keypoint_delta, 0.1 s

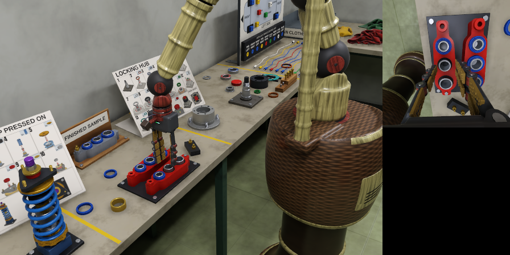R -118 710 1087, 0 100 -1, -81 0 58, 45. Base. Camera 799, -2 48 88, 100 5 0

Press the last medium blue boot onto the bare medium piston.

R472482505513501491487501510 B500500500
